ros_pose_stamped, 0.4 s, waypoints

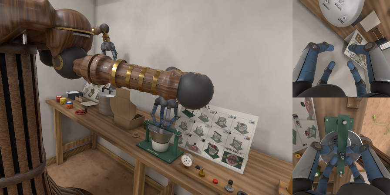R 540 -292 938, -12 -2 -99, -86 50 9, 39, tips 0 -30 177, 28 5 176, 3 29 176, -27 -3 176. L 607 546 1229, 29 17 -94, -93 -17 -32, 69, tips 0 45 179, 45 0 179, 0 -44 179, -44 0 178. Base. Camera -72 -902 1304, 60 76 -25, 80 -60 8
right_pose: {position: {x: 0.5403, y: -0.2923, z: 0.9384}, orientation: {x: 0.502, y: -0.863, z: -0.019, w: 0.058}}
right_gripper: {position: 0.0394}
right_thumb: {thumb_x: 0.0000, thumb_y: -0.0303, thumb_z: 0.1767}
right_index: {index_x: 0.0282, index_y: 0.0045, index_z: 0.1763}
right_middle: {middle_x: 0.0029, middle_y: 0.0287, middle_z: 0.1762}
right_ring: {ring_x: -0.0272, ring_y: -0.0034, ring_z: 0.1755}
left_pose: {position: {x: 0.6070, y: 0.5458, z: 1.2290}, orientation: {x: -0.764, y: 0.622, z: -0.061, w: 0.161}}
left_gripper: {position: 0.0694}
left_thumb: {thumb_x: 0.0000, thumb_y: 0.0445, thumb_z: 0.1788}
left_index: {index_x: 0.0446, index_y: 0.0000, index_z: 0.1785}
left_middle: {middle_x: -0.0001, middle_y: -0.0445, middle_z: 0.1786}
left_ring: {ring_x: -0.0441, ring_y: -0.0003, ring_z: 0.1785}
base: {forward: 0.0000, left: 0.0000, turn_left: 0.000}

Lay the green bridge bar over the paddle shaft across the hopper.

right_pose: {position: {x: 0.5408, y: -0.2924, z: 0.9381}, orientation: {x: 0.502, y: -0.863, z: -0.020, w: 0.057}}
right_gripper: {position: 0.0636}
right_thumb: {thumb_x: 0.0000, thumb_y: -0.0415, thumb_z: 0.1789}
right_index: {index_x: 0.0412, index_y: 0.0003, index_z: 0.1788}
right_middle: {middle_x: -0.0001, middle_y: 0.0415, middle_z: 0.1790}
right_ring: {ring_x: -0.0410, ring_y: 0.0004, ring_z: 0.1789}
left_pose: {position: {x: 0.6073, y: 0.5456, z: 1.2289}, orientation: {x: -0.764, y: 0.622, z: -0.061, w: 0.161}}
left_gripper: {position: 0.0693}
left_thumb: {thumb_x: 0.0000, thumb_y: 0.0445, thumb_z: 0.1793}
left_index: {index_x: 0.0448, index_y: 0.0000, index_z: 0.1783}
left_middle: {middle_x: -0.0001, middle_y: -0.0447, middle_z: 0.1784}
left_ring: {ring_x: -0.0444, ring_y: -0.0003, ring_z: 0.1786}
base: {forward: -0.0001, left: -0.0002, turn_left: 0.000}
